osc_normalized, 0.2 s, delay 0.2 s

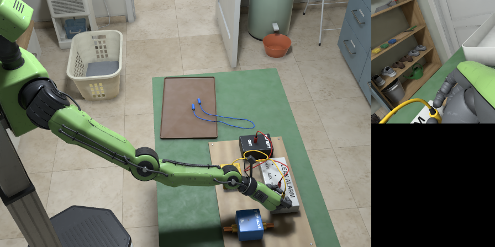R 623 -675 73, 80 -6 -60, -11 -99 -4, 7, tips 17 31 107, 18 63 108, 6 43 74, -10 40 66. Base. Camera -134 -1194 1336, 39 57 -72, 80 -59 -3

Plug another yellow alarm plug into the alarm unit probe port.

[0.000, 0.000, 0.000, 0.000, 0.000, 0.000, 0.99, 0.000, 0.009, 0.000, 0.000, -0.015, 0.000, 0.000, 0.000, 0.000, 0.000, 0.000, 0.000, 0.000, 0.000, 0.000]
